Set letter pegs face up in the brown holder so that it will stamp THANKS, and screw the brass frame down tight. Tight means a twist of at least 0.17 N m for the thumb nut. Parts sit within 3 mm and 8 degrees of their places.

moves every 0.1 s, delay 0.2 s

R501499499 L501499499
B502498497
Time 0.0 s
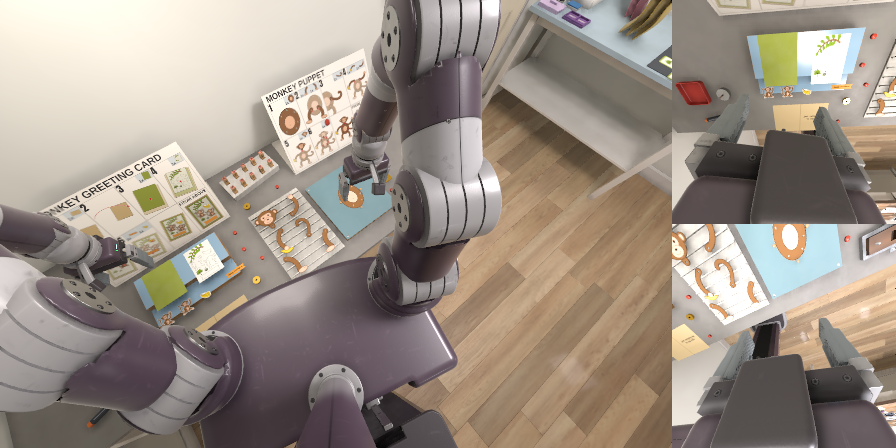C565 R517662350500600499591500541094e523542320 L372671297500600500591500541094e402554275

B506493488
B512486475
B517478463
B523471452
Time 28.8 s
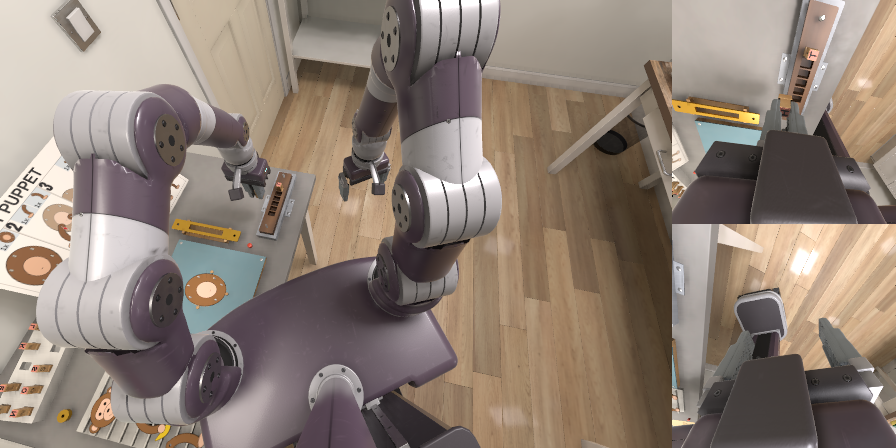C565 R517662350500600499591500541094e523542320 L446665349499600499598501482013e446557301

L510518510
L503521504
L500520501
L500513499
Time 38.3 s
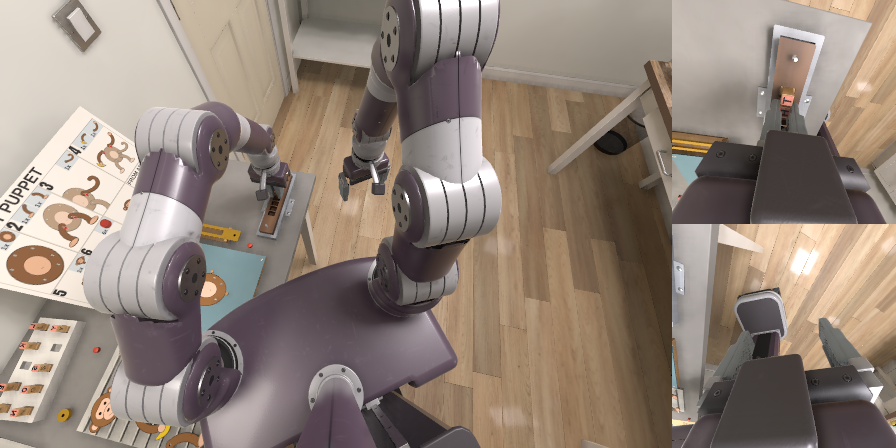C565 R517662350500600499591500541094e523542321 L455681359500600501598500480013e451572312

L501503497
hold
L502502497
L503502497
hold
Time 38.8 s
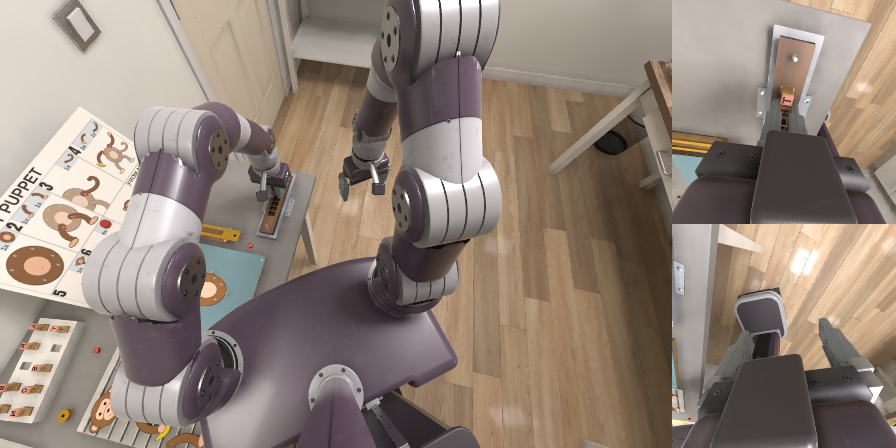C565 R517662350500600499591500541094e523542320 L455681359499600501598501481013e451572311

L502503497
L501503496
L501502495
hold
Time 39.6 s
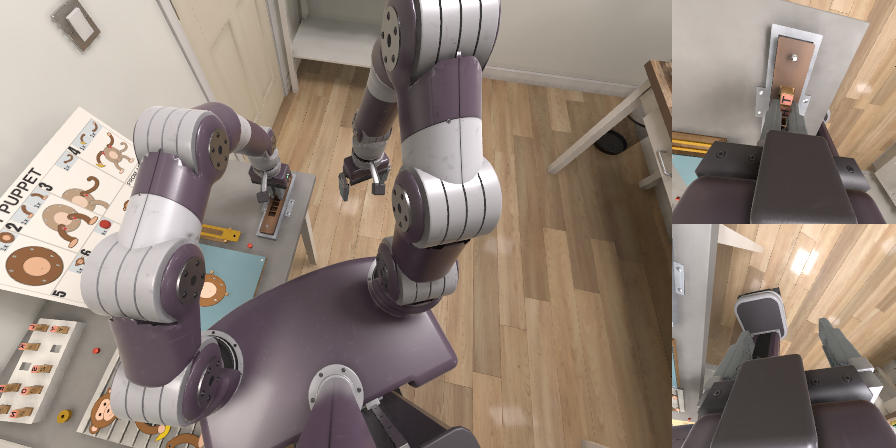C565 R517662350500600499591500541094e523542320 L456681358500600502598501481013e452571310

L498503492
L498503493
L498504495
L498504496
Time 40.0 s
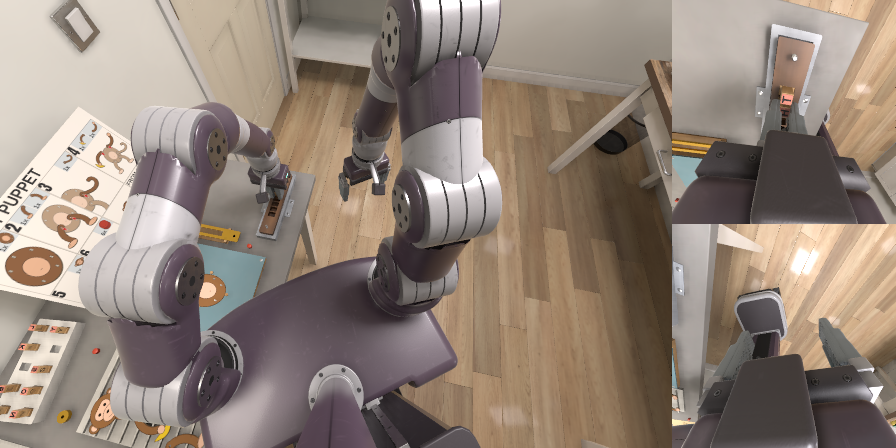C565 R517662350500600499591500541094e522542320 L455681358500600503598500480013e451571310

L498504498
L499503499
hold
L500503500
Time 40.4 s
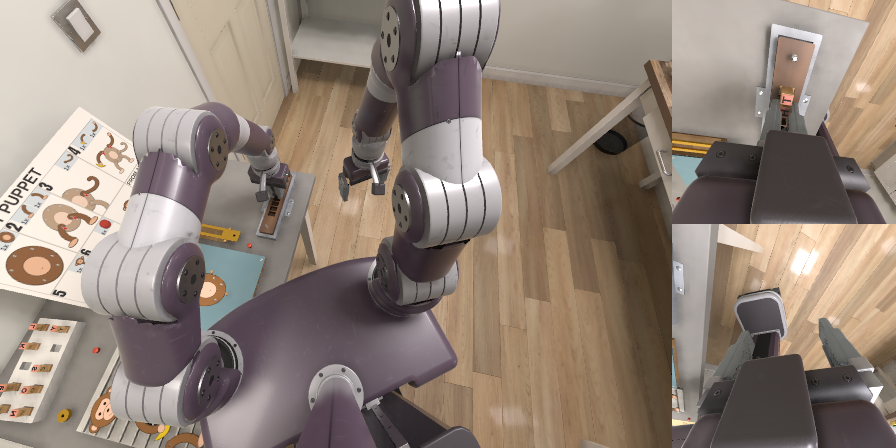C565 R516662350500600499591500541094e522542320 L455681359500600501598500480013e451572311

hold
L500503499
L499503500
L499502501
hold
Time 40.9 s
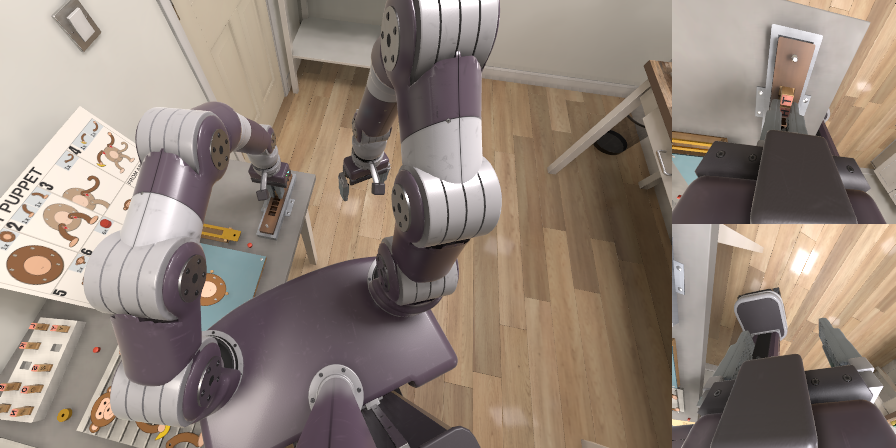C565 R516662350500600499591500541094e523542321 L456681359500600501598500480013e451572312

hold
L500502500
L501503499500501500500
L500502499500502500500
L501502499500502500500
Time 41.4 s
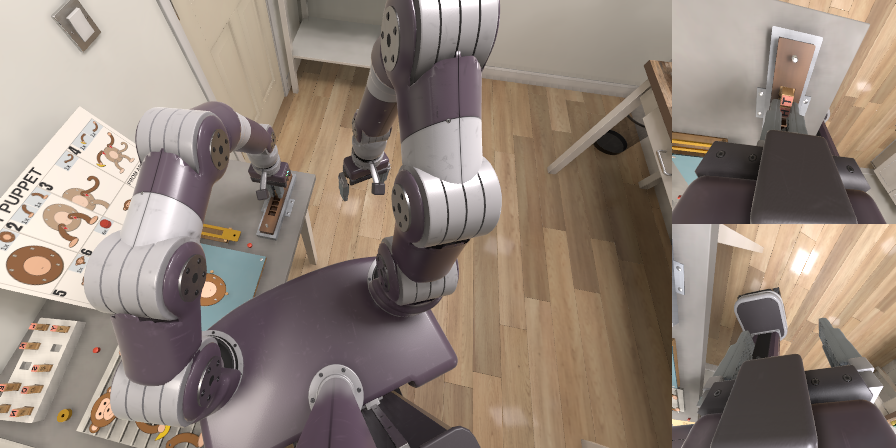C565 R516662350500600499591500541094e523542321 L455681359500600500598500480013e451572312

L501502499500499500500
L501503498500497500500
L501502498
L501502498500501500500
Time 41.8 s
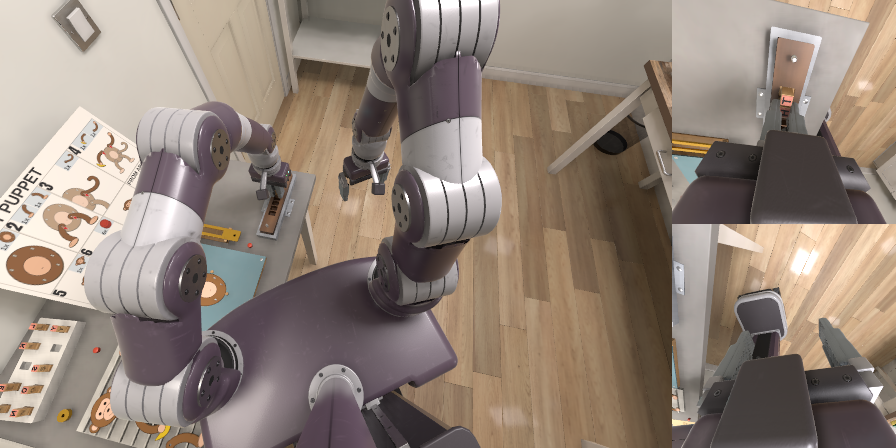C565 R517662350500600499591500541094e523542321 L456681359500600501598501479013e452572312

L501503498500503500500
L501503497500503500500
L501502497499500500500
L500502497499498500500
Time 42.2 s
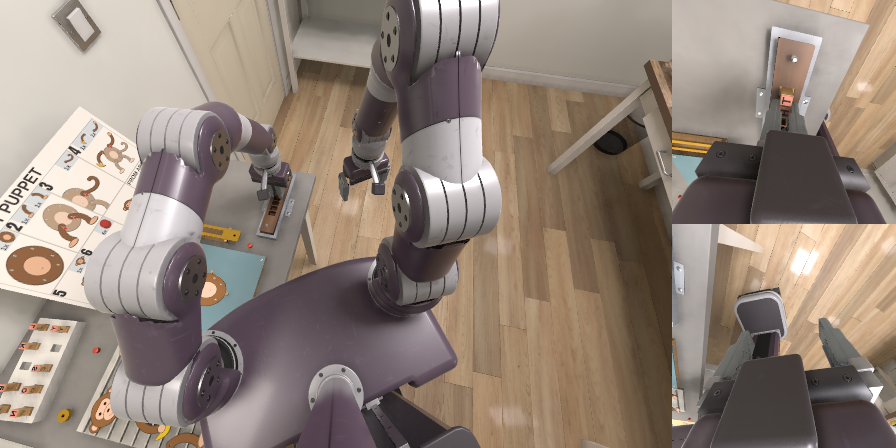C565 R517662350500600499591500541094e523542320 L456681359499600501598501480013e452572311

L500503497499497500500
L500503496500500500500
L499502497500503500500
L499503497499504500500
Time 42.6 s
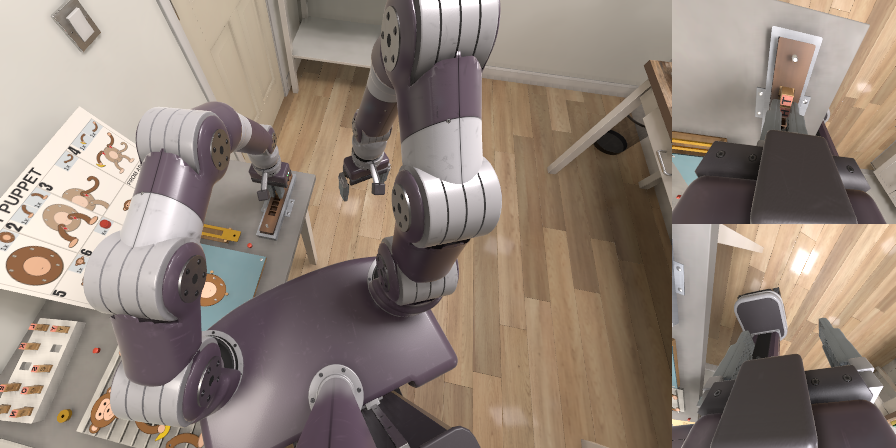C565 R517662350500600499591500541094e523542320 L456681359499600501598501482013e452572311

L499503498499501500500
L499503498499498500500
L499502498499496500500
L500502498500498500500
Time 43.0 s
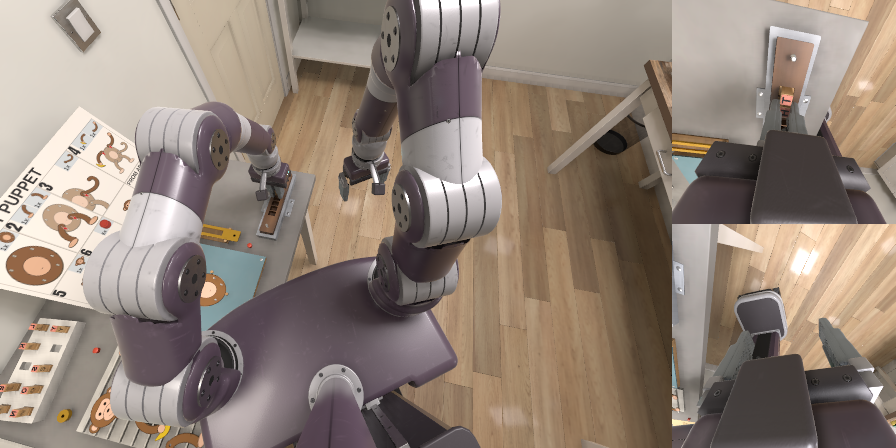C565 R517662350500600499591500541094e523542320 L456681359500600501598501479013e451572311

L500503499500502500500
L500503499500504500500
L500503498
L501502498500499500500
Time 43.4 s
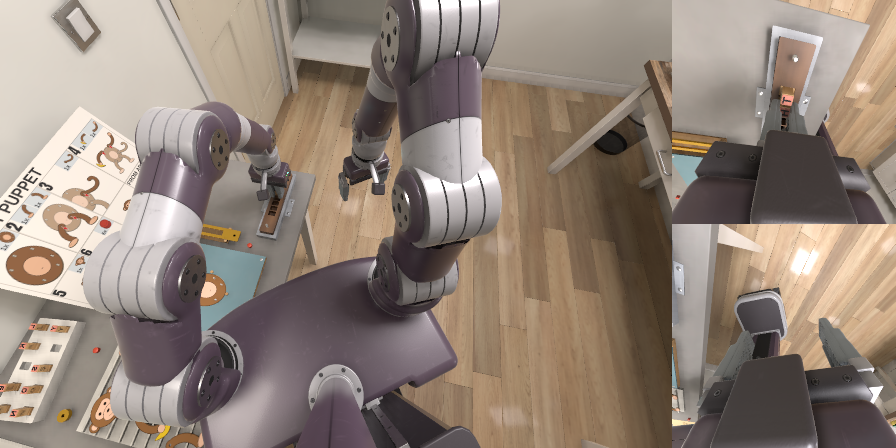C565 R516662350500600499591500541094e523542321 L456681359500600501598500480013e451572312

L501502498499496500500
hold
L501503497500501500500
L501503496500504500500
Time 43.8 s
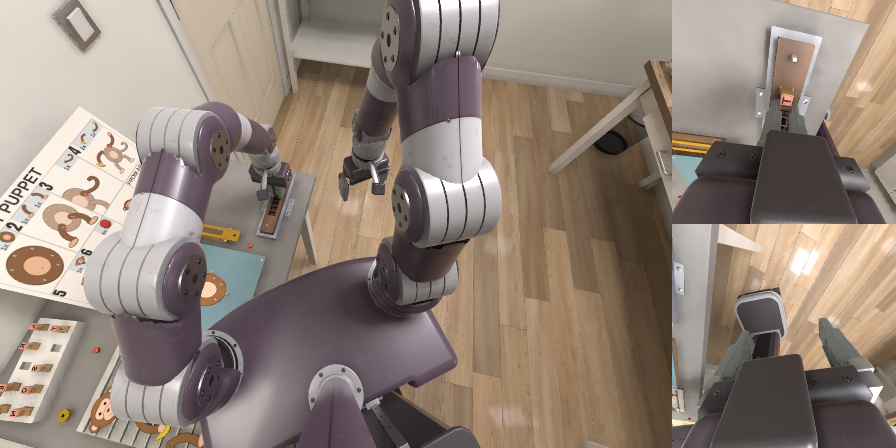C565 R517662350500600499591500541094e523542321 L456681359500600501598501480013e452572311

L500502496
L500502496499500500500
L500503496499497500500
L499503495
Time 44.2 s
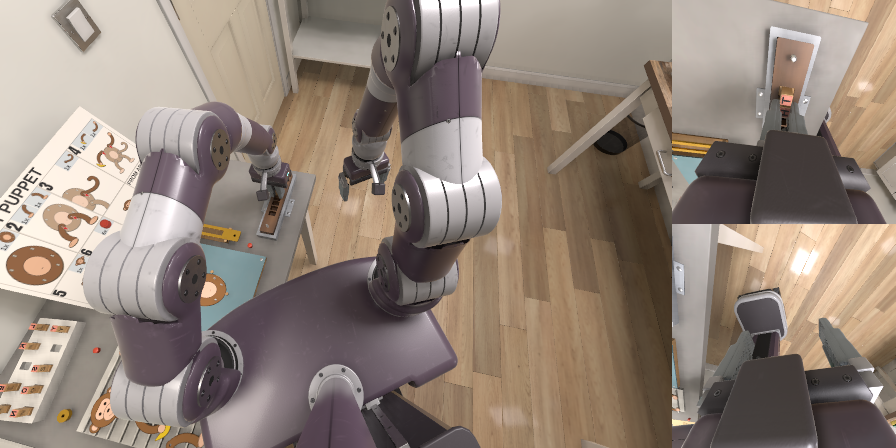C565 R517662350500600499591500541094e523542320 L456681359500600501598501479013e452572311

L498503496499500500500
L498503497499503500500
L499503498
L498503499
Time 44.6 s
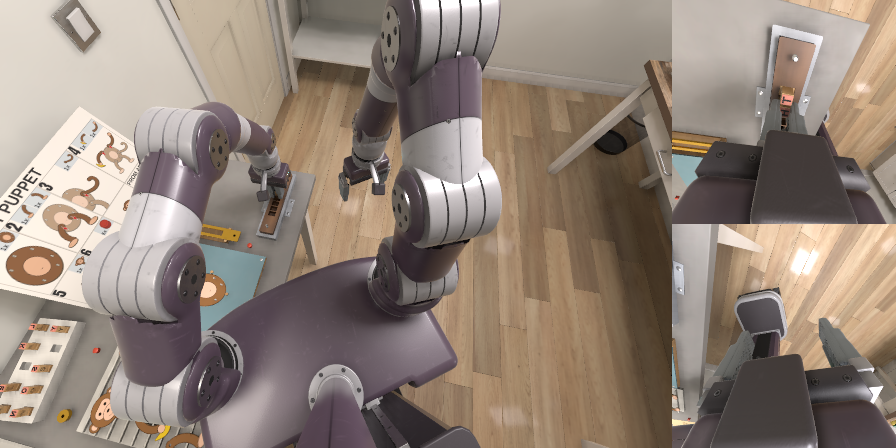C565 R517662350500600499591500541094e523542320 L456681359500600501598500481013e451572311

L498502500500498500500
L499503500500497501500
L500502500500499501500
L501502500500502500500
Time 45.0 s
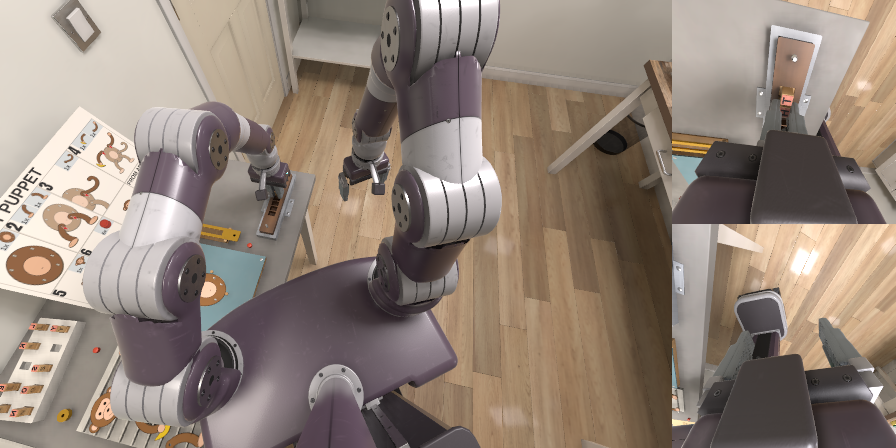C565 R516662350500600499591500541094e522542321 L455681359500600501598500480013e451572312

L501503500500504500500
L502503500500502500500
L502502499500498500500
L503502499500497500500
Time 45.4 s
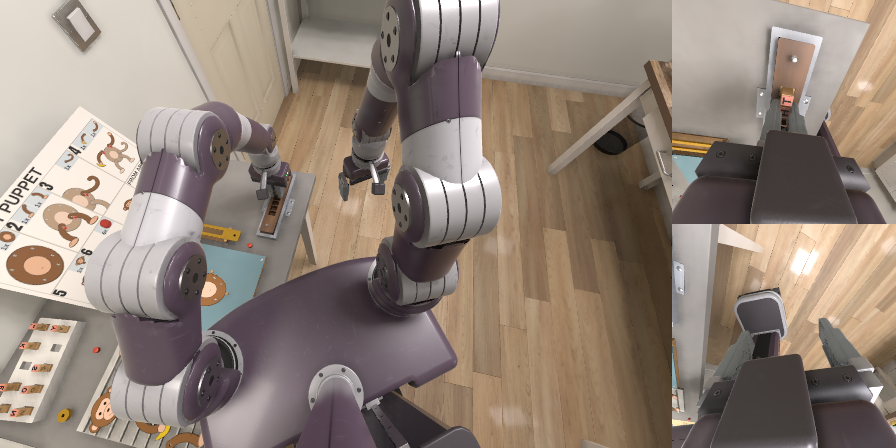C565 R517662350500600499591500541094e523542321 L456681359500600500598501480013e452572312

L503502498
L503502498500502499500
L503502497500504499500
L502502496
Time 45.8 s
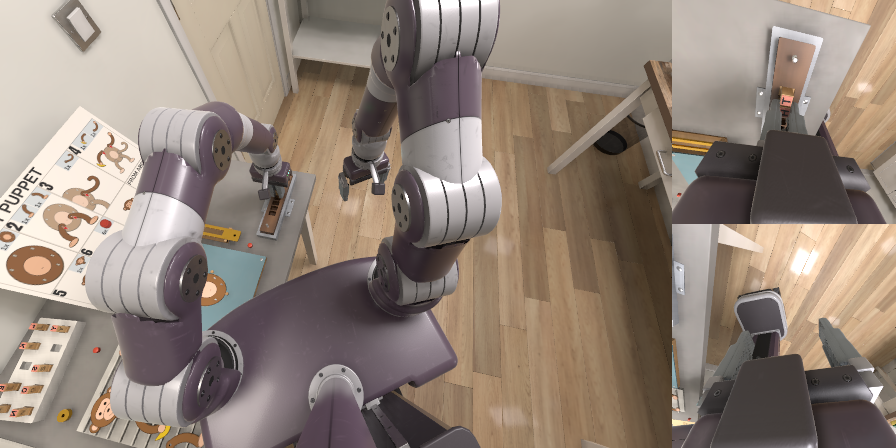C565 R517662350500600499591500541094e523542321 L456681359499600500598501481013e452572312

L502503496500499499500
L503503495499498499500
L502502495499498500500
L501503495
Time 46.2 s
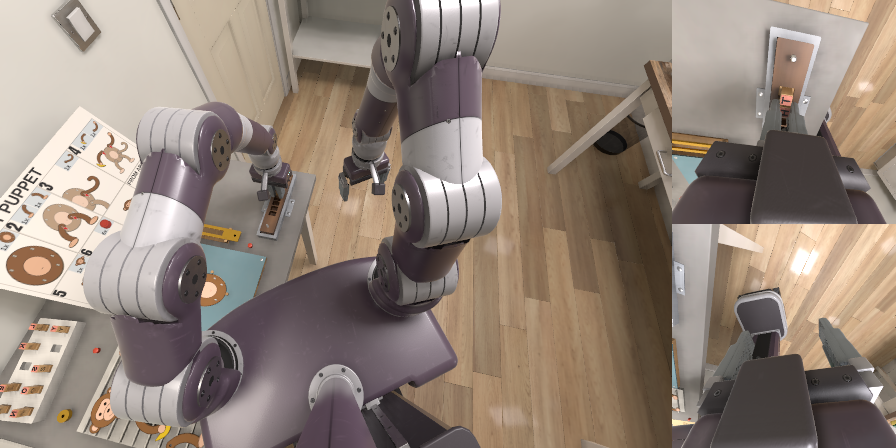C565 R517662350500600499591500541094e523542320 L456681359499600501598501480013e452572311

L500503495
L499503496
L498503497498499500500
hold
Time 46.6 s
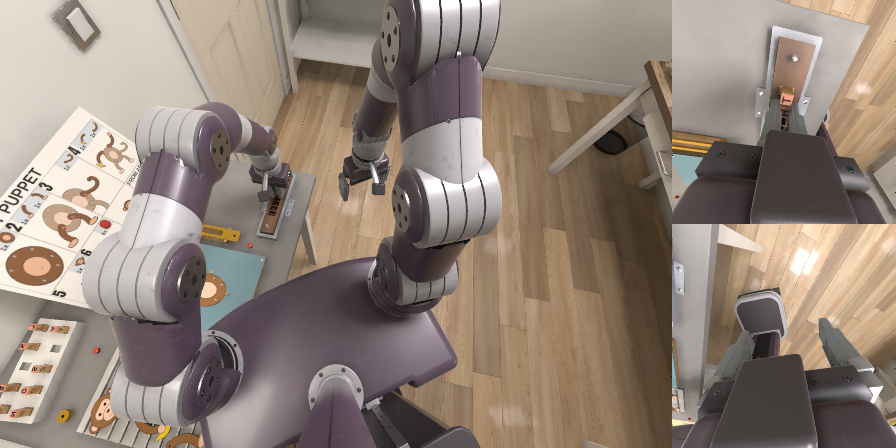C565 R517662350500600499591500541094e523542320 L456681359499600502598501482013e452572311

L498503498
L498503498500500500500
L498502498500502500500
L498503498499504500500
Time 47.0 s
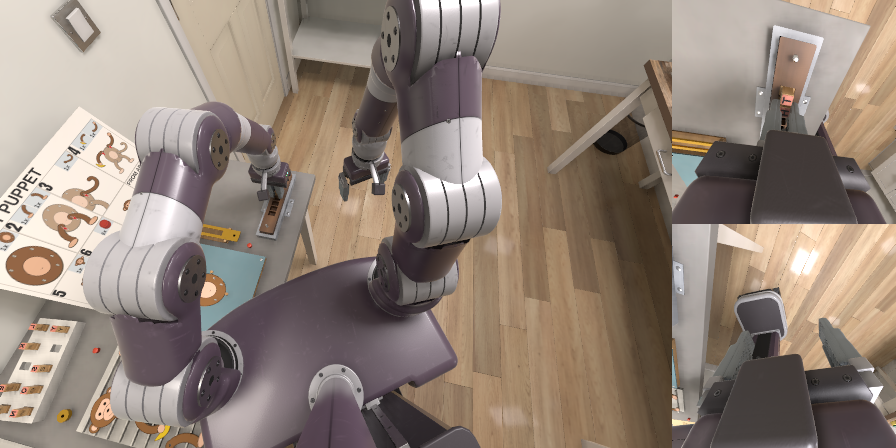C565 R516662350500600499591500541094e522542320 L455681359500600501598501482013e451572311

L497503498
L498503499500499501500
L498502500500496501500
hold
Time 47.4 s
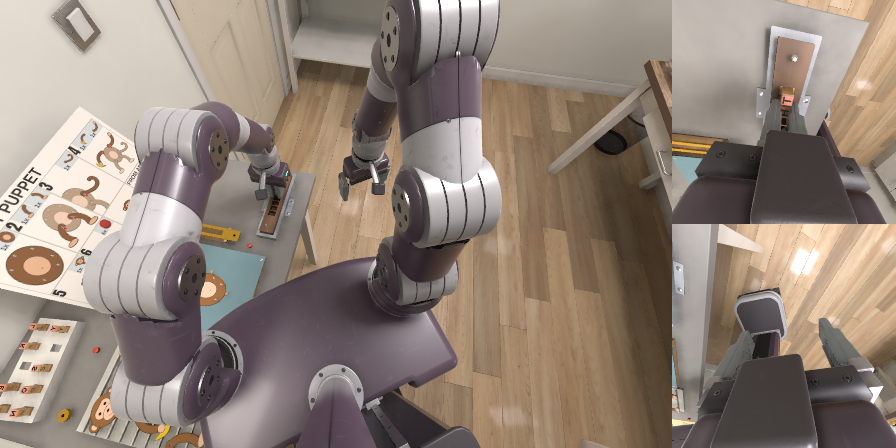C565 R516662350500600499591500541094e522542321 L455681359500600500598500479013e451572312

L499503500500501500500
L500503501500503500500
L500502501500503500500
L501502501501500500500
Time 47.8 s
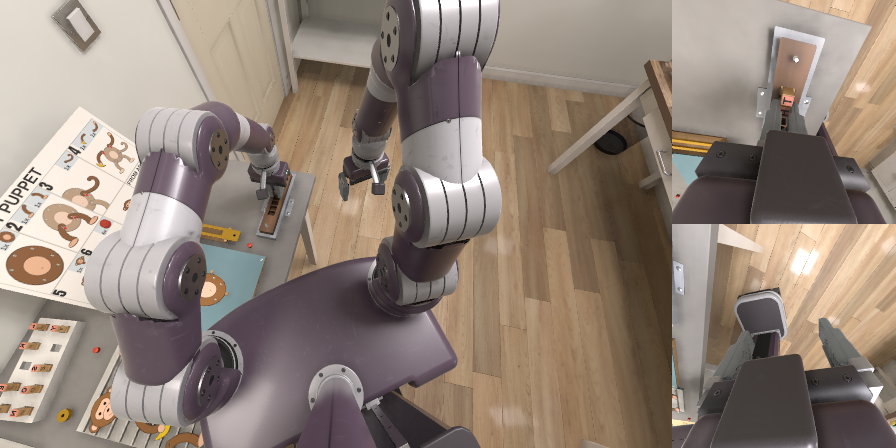C565 R516662350500600499591500541094e522542321 L455681359500600500598500481013e451573312

L502502502501498500500
L503502502501497500500
L504502502501499500500
L504502502501503500500
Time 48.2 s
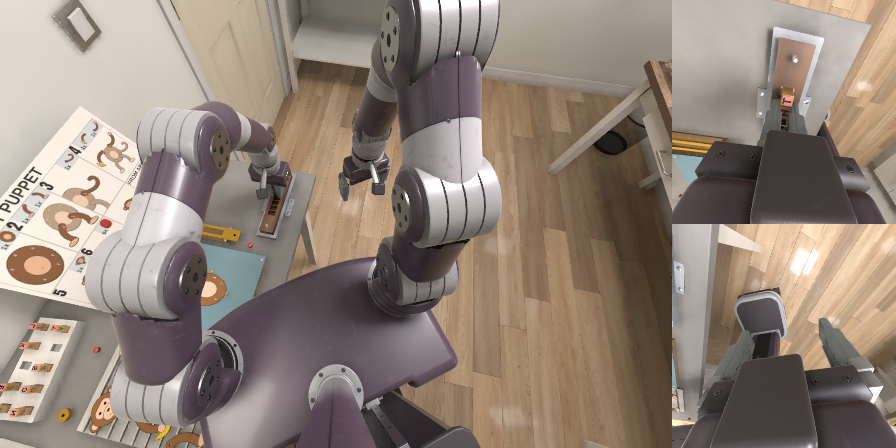C565 R517662350500600499591500541094e523542321 L455681360499600500598500481013e451573312

L504502502501504499500
L503502501500502499500
L501499500500500500500
hold
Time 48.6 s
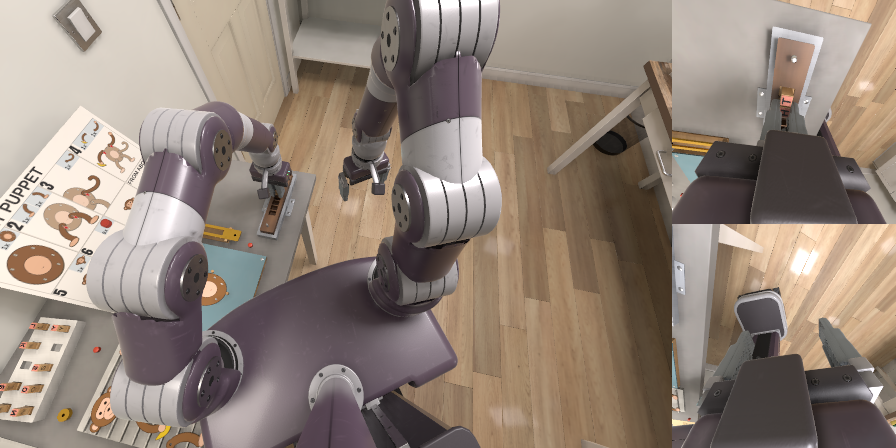C565 R517662350500600499591500541094e523542321 L456681360499600500598501480013e452573312

L501500500
hold
hold
L500499499500500500500
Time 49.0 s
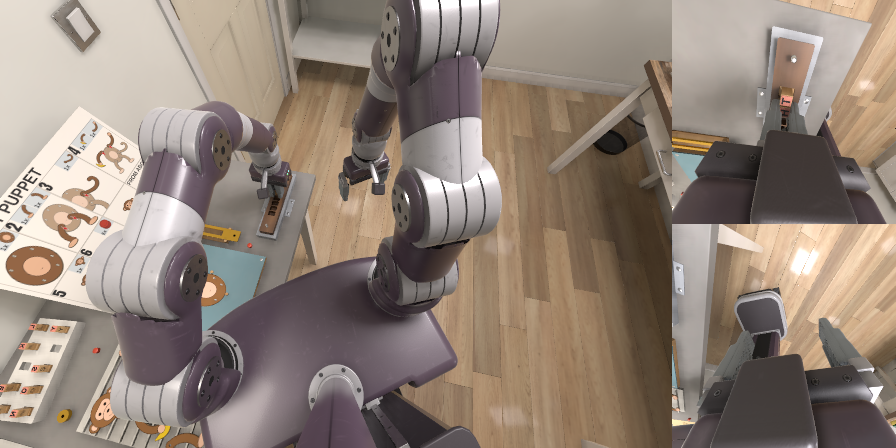C565 R517662350500600499591500541094e523542320 L456681359498600499598502480013e452573312

hold
hold
hold
hold
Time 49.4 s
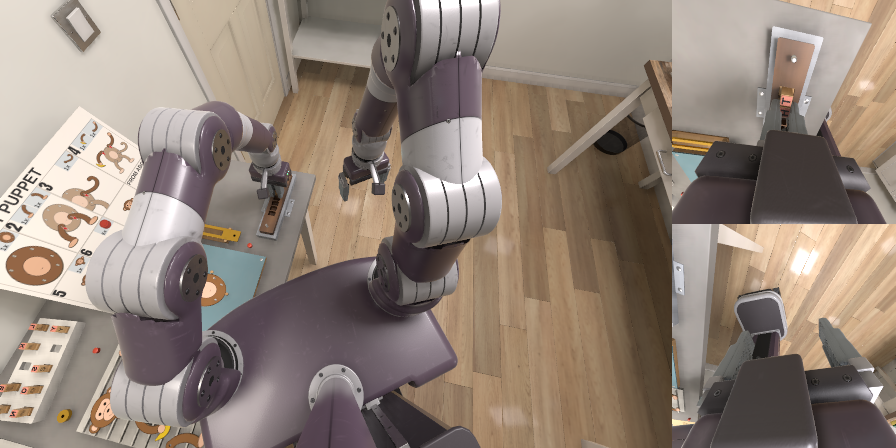C565 R517662350500600499591500541094e523542320 L456681359498600499598501480013e452573312

L500499499500500500523
hold
hold
hold
L499493499
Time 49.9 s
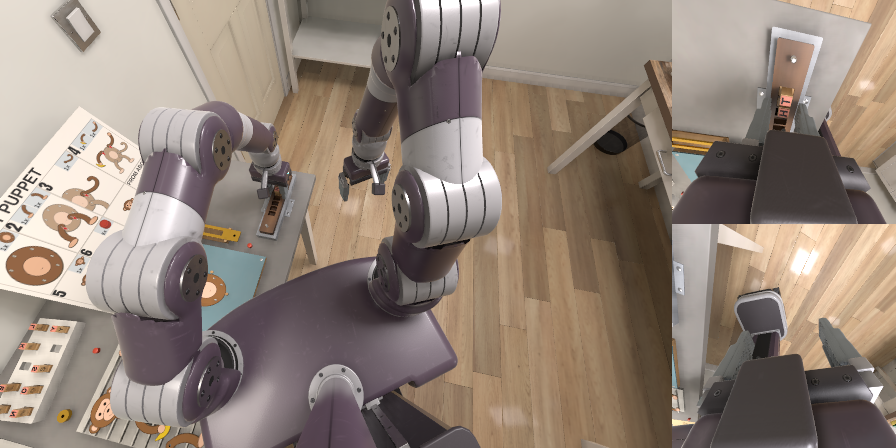C565 R517662350500600499591500541094e523542320 L456681359498600499598502480036e452573311

L499480499501500500500
L496474495
L489481487
L480490479
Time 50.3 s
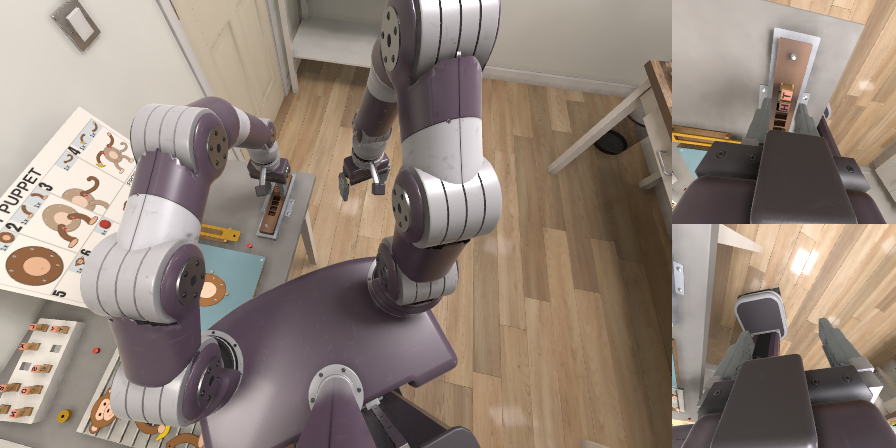C565 R517662350500600499591500541094e523542320 L455676359498600500598502480036e452570310

L471497470500499499500
L465499464
L462500460499499500500
L462500459
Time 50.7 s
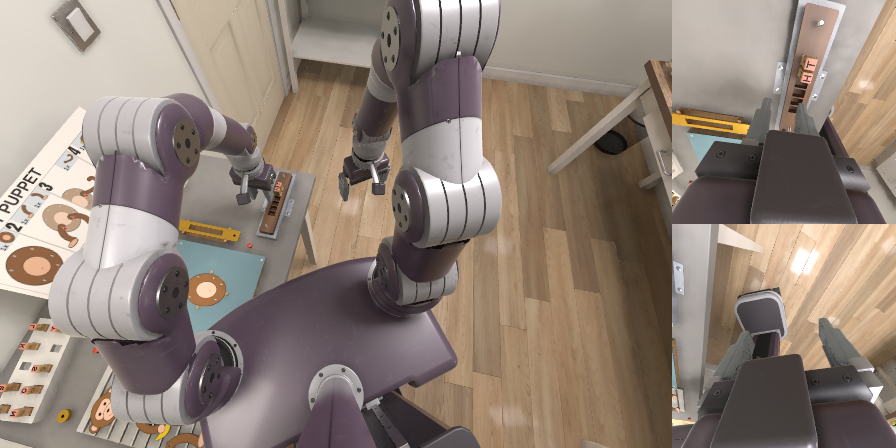C565 R517662350500600499591500541094e523542320 L448672351499600501598501480036e447562304

L461500459500499501500
L461500459500499501500
L461500460499499500500
L461500460499499500500
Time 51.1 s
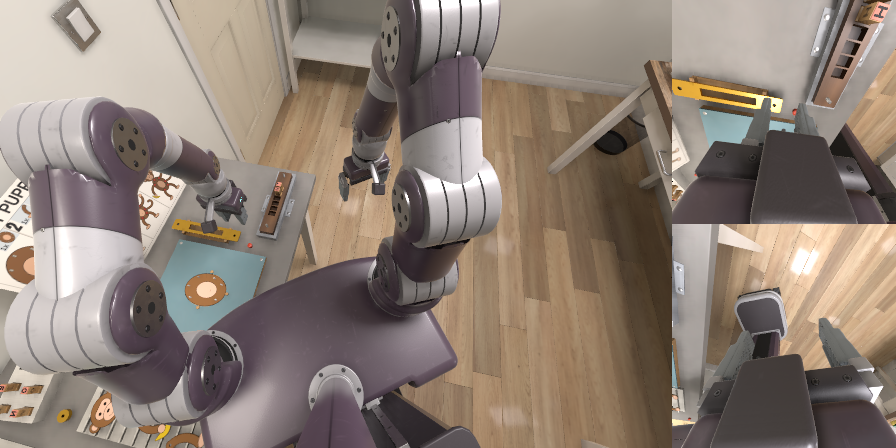C565 R517662350500600499591500541094e523542320 L430672332499600501598501482036e438556297

L462501459499499501500
L462500460499499501500
L461500460
L461500460500499501500
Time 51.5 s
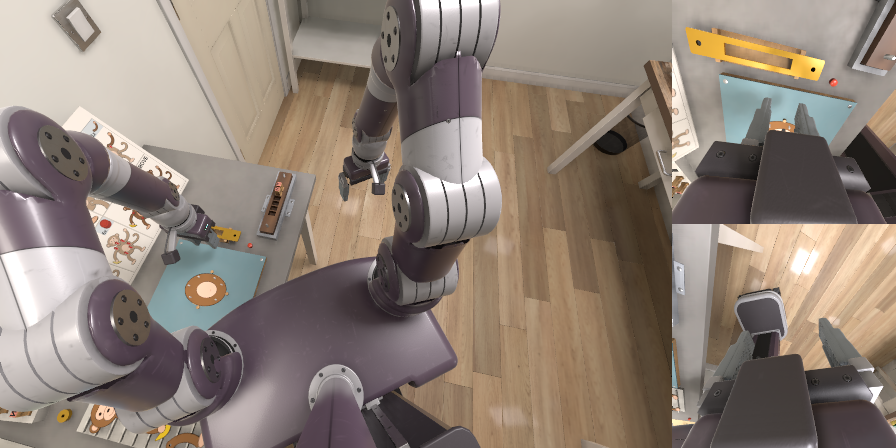C565 R517662350500600499591500541094e523542320 L414673315500600501599500483036e427552288

L461500460500498501500
L462500459
L462500459499499501500
L461501459499499501500
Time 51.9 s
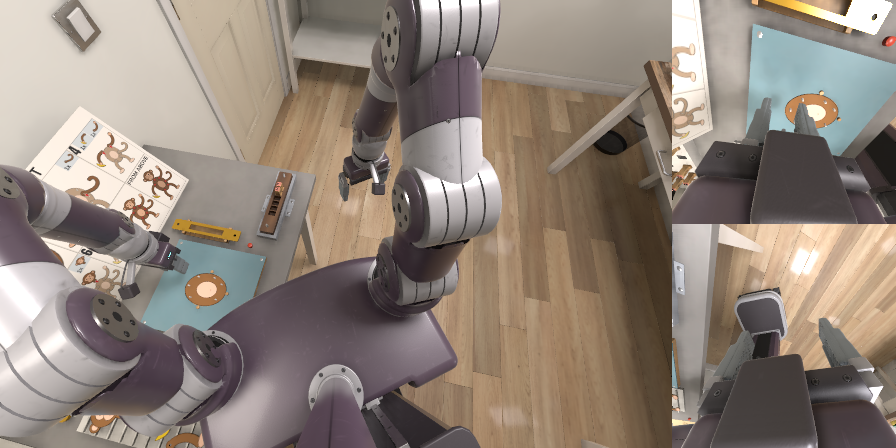C565 R517662350500600499591500541094e523542321 L397673298500600501599500485036e416551279

L461500460499499501500
L461500460499499501500
L461500459499499501500
L461500459
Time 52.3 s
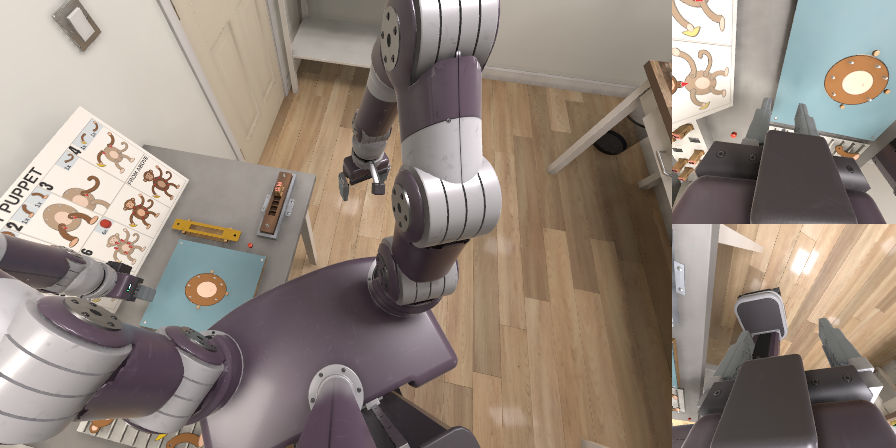C565 R517662350500600499591500541094e523542321 L383673283500600501599500486036e406551268

L461500460499499501500
L461500460
L461500459499499501500
L461500459
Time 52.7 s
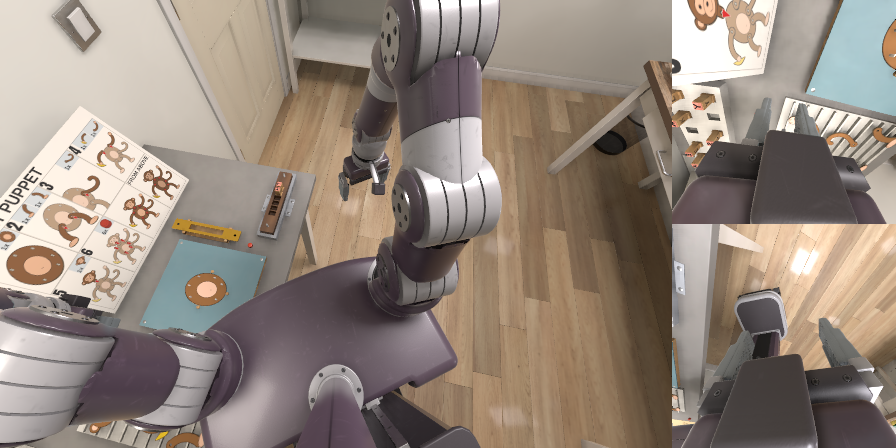C565 R517662350500600499591500541094e523542321 L365674264501600502599500488036e397553257

L461499460499499501500
L461499460499498501500
L461500460
L461500460499499501500
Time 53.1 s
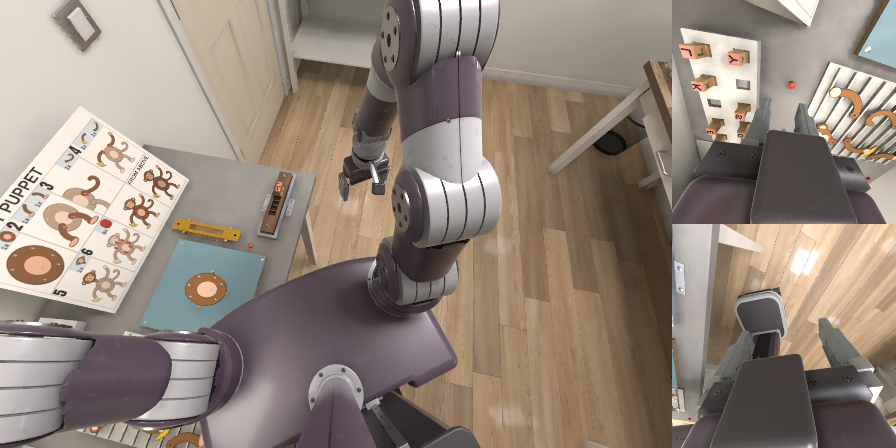C565 R517662350500600499591500541094e523542321 L351674249500600501599500489036e389558247

L461499459
L465499462499499500500
L471500469
L478500477499499501500
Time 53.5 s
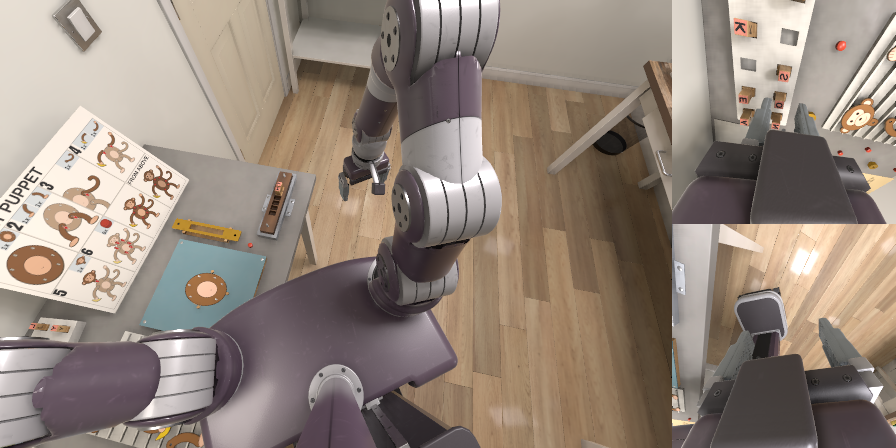C565 R517662350500600499591500541094e523542321 L332674230500600501600500491036e382566237

L485499484
L492499491
hold
L500499499
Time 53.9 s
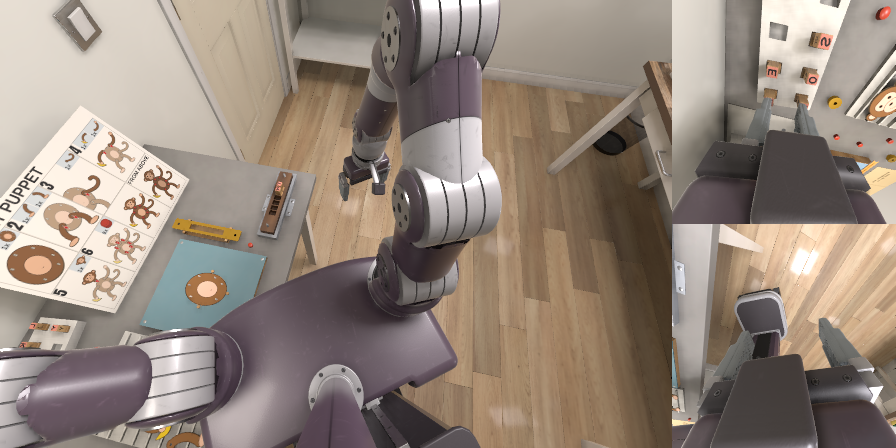C565 R517662350500600499591500541094e523542321 L324674221501600501600499492036e378573232

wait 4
L502499501
hold
hold
hold
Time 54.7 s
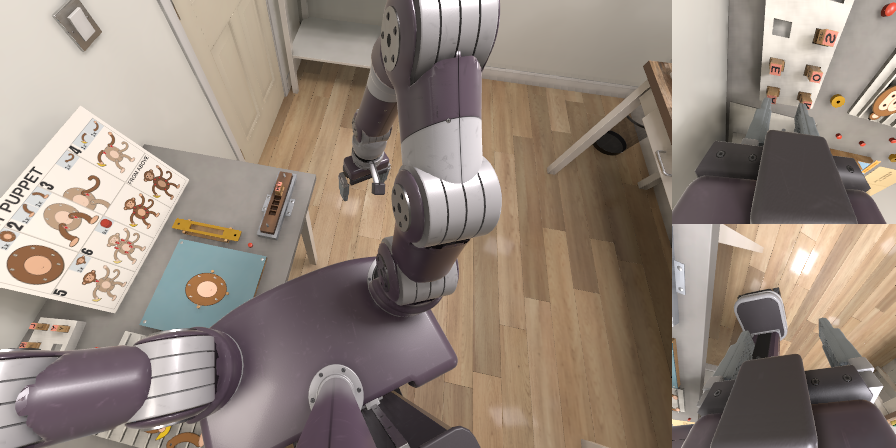C565 R517662350500600499591500541094e523542321 L324674221500600500600500492036e377573231

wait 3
L499497500497500504500
L496496499494499509500
L494495499492499511500
L494495499491499511500
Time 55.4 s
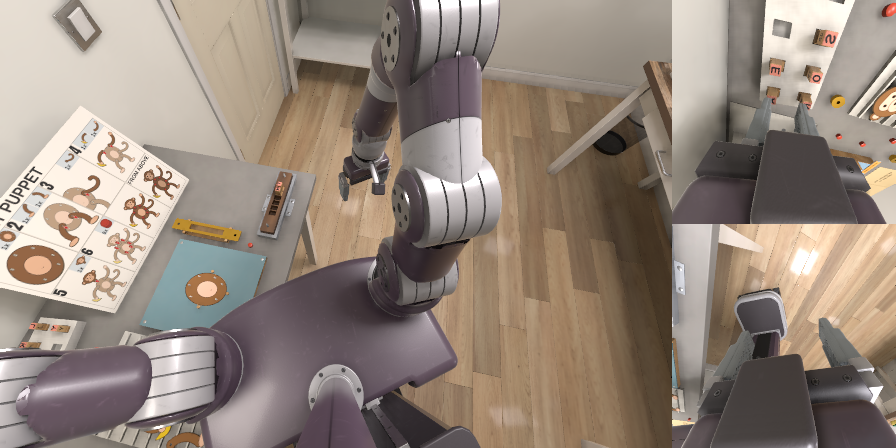C565 R517662350500600499591500541094e523542321 L324674221500600500600500492036e378572232

L495495498492499510500
L496496499495500508500
L499497500497500504500
L500498500
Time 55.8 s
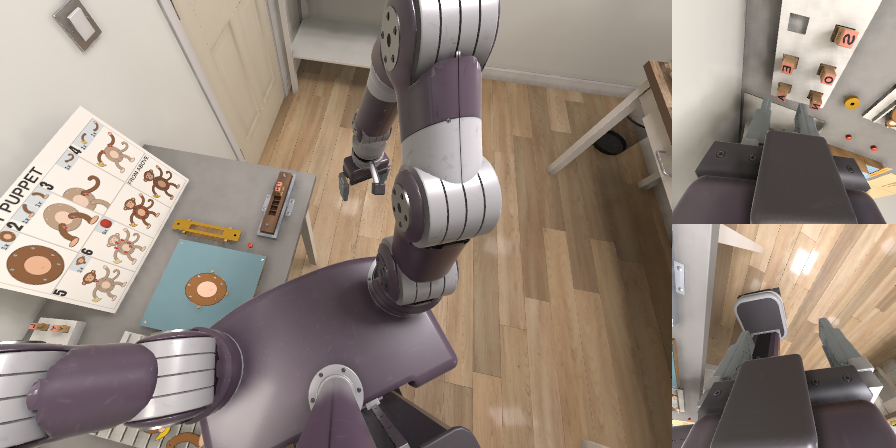C565 R517662350501600499591500541094e523542321 L320672220483598487598516493036e381568235

hold
hold
hold
hold
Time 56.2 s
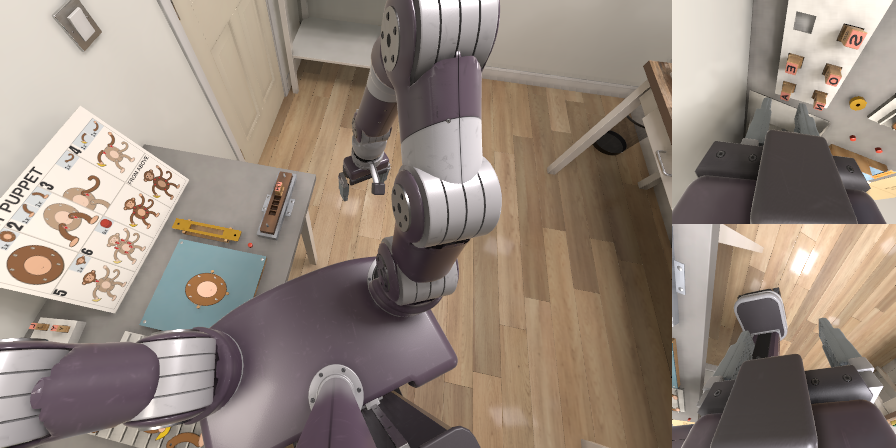C565 R517662350501600499591500541094e523542321 L320672220479597484598520492036e381568236

hold
L502506500
L502512500
L501515499
L501512499
L502507500
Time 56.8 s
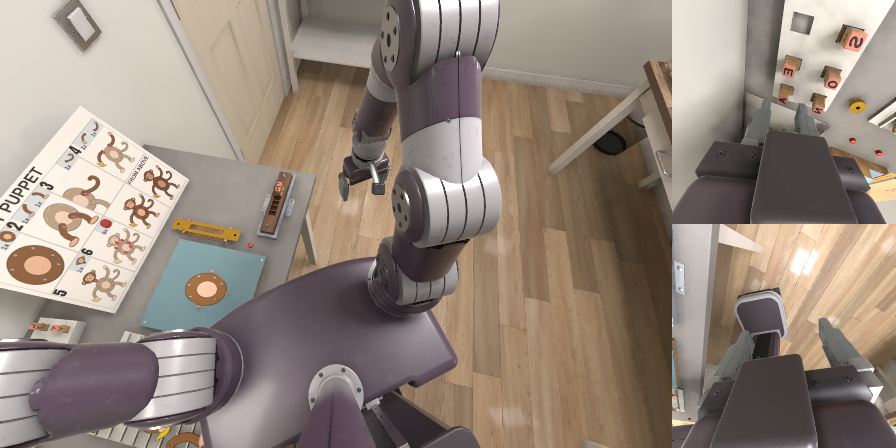C565 R517662350500600499591500541094e523542321 L320675221480597484598519492036e380569236

hold
hold
hold
L501499499500500500464
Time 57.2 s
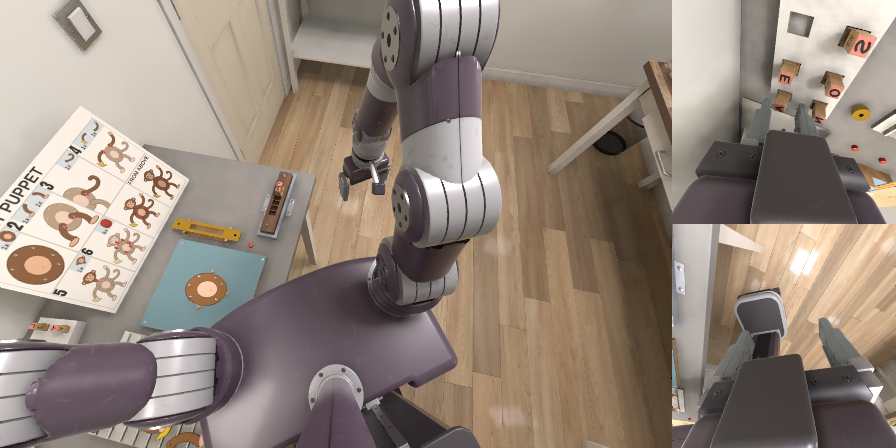C565 R517662350500600499591500541094e523542321 L320679221480597484598519492036e379572236

hold
L501499500
hold
hold
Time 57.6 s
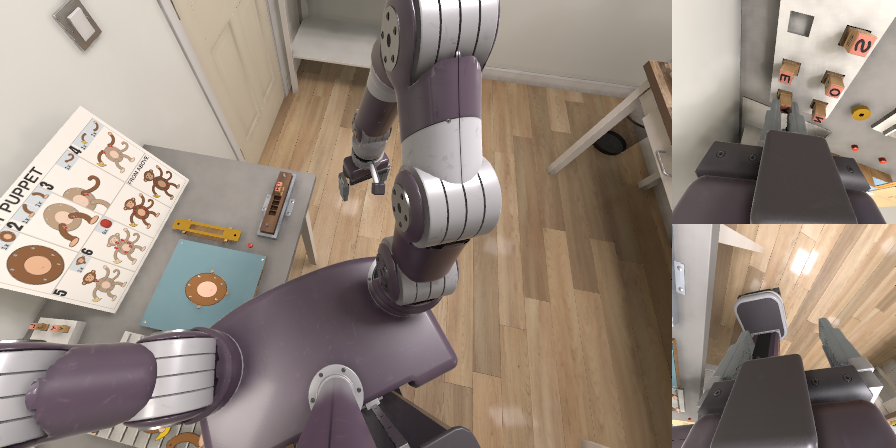C565 R517662350501600499591500541094e523542321 L320679220479597484598519492013e379572236

hold
L505482500
L508467500
L512465503
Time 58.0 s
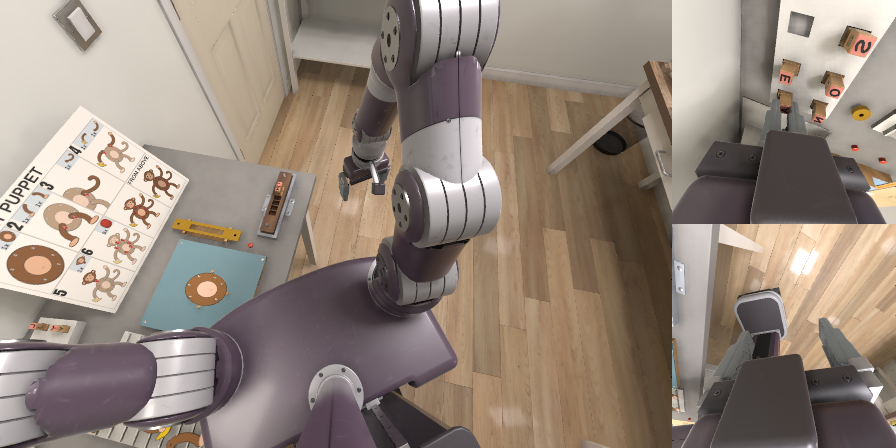C565 R517662350501600499591500541094e523542321 L320678220480597484598519492013e379572236

L515473507
L520484516500500499500
L527494525500501498500
L534499532500501498500
